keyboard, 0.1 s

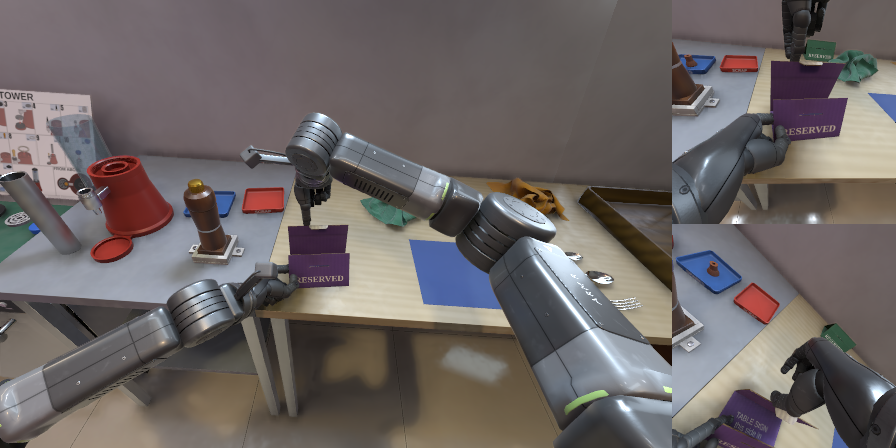R -46 387 480, 1 99 -10, -10 10 99, 17, tips 15 24 124, 15 69 125, 7 44 74, -10 40 66, -21 39 60. L -57 496 339, 64 76 10, 22 -6 -97, 0, tips 33 -78 95, 29 -110 121, 5 -40 64, -10 -37 58, -21 -37 54. Base. Camera 1280, 3 65 76, 100 -5 0

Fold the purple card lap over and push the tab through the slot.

R> d2 f4 s18 i1 z2
